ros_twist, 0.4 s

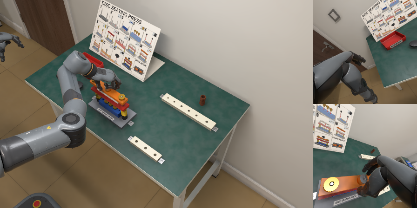R 676 -31 184, -1 1 -100, 83 -56 -1, 47, tips 16 15 124, 26 78 125, 6 78 125, -13 40 66. L 491 469 204, 1 -1 -100, -97 -26 0, 96, tips 17 12 122, 29 -106 124, 6 -106 124, -13 -40 67. Base. Camera 169 -817 1222, 45 42 -79, 69 -72 0

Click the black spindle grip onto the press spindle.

right_twist: {linear: {x: 0.000, y: 0.000, z: 0.037}, angular: {x: 0.00, y: 0.00, z: 0.00}}
right_gripper: {position: 0.047}
right_thumb: {thumb_x: 0.000, thumb_y: 0.000, thumb_z: 0.000}
right_index: {index_x: 0.000, index_y: 0.000, index_z: 0.000}
right_middle: {middle_x: 0.000, middle_y: 0.000, middle_z: 0.000}
right_ring: {ring_x: 0.000, ring_y: 0.000, ring_z: 0.000}
left_twist: {linear: {x: 0.009, y: -0.016, z: 0.029}, angular: {x: 0.00, y: 0.00, z: -0.04}}
left_gripper: {position: 0.078}
left_thumb: {thumb_x: 0.000, thumb_y: -0.044, thumb_z: 0.006}
left_index: {index_x: -0.004, index_y: 0.033, index_z: 0.002}
left_middle: {middle_x: 0.000, middle_y: 0.025, middle_z: 0.001}
left_ring: {ring_x: 0.000, ring_y: 0.000, ring_z: 0.000}
cmd_vel: {linear: {x: 0.000, y: 0.000}, angular: {z: 0.000}}
